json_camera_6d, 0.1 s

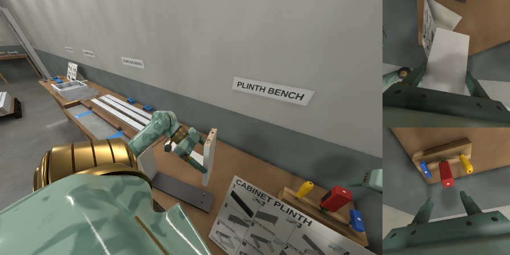R 540 191 384, 33 42 84, -79 -37 49, 66. L 59 117 472, 75 66 12, 38 -57 73, 90. Base. Head 52 37. Camera 694, 0 -80 -60
{"right": {"position": [0.540, 0.191, 0.384], "rotation": [-0.523, 0.826, -0.211, -0.786, -0.371, 0.495], "gripper": 0.066}, "left": {"position": [0.059, 0.117, 0.472], "rotation": [-0.544, 0.498, 0.676, 0.385, -0.567, 0.728], "gripper": 0.090}, "base": [0.000, 0.000, 0.000], "head": [0.915, 0.645]}

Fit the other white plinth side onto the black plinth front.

{"right": {"position": [0.540, 0.191, 0.384], "rotation": [-0.523, 0.826, -0.211, -0.786, -0.371, 0.495], "gripper": 0.066}, "left": {"position": [0.059, 0.160, 0.497], "rotation": [-0.546, 0.495, 0.676, 0.390, -0.564, 0.728], "gripper": 0.079}, "base": [0.000, 0.000, 0.000], "head": [0.914, 0.645]}
